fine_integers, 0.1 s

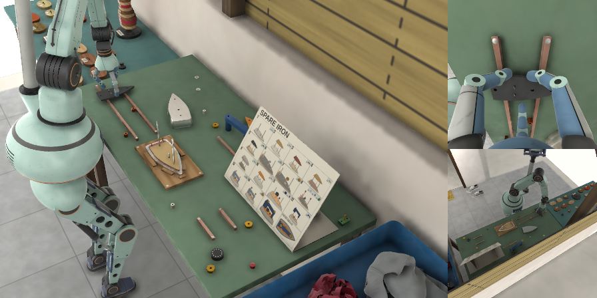R 224 277 34, 0 -1 -100, 87 -50 1, 63, tips 0 -28 146, 15 9 147, -63 36 147. Base. Camera -342 -1620 1246, 40 67 -63, 86 -51 0
22419,27680,3364,27058,15692,-77,6306,0,-2849,14628,1538,862,14684,-6274,3627,14657,0,0,0

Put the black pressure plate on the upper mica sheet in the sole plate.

22426,27676,2381,27064,15692,-52,6324,0,-2826,14646,1532,847,14687,-6290,3654,14641,4,1,0
